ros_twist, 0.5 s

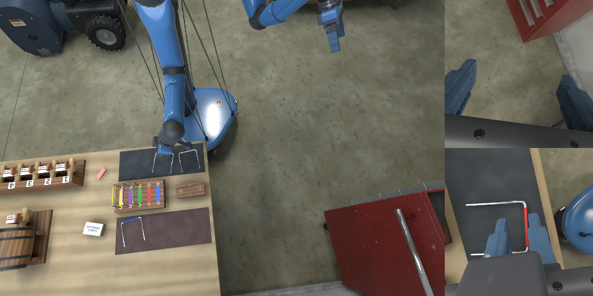R 158 -500 66, -39 -20 -90, -52 86 3, 24. L 606 99 351, 62 -14 -77, 4 -98 21, 94. Base. Camera 545 -663 964, -16 31 -94, 88 48 0

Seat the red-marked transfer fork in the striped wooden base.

right_twist: {linear: {x: -0.006, y: 0.013, z: -0.018}, angular: {x: 0.03, y: -0.18, z: -0.18}}
right_gripper: {position: 0.024}
left_twist: {linear: {x: 0.000, y: 0.000, z: 0.000}, angular: {x: 0.00, y: 0.00, z: 0.00}}
left_gripper: {position: 0.094}
cmd_vel: {linear: {x: 0.000, y: 0.000}, angular: {z: 0.000}}
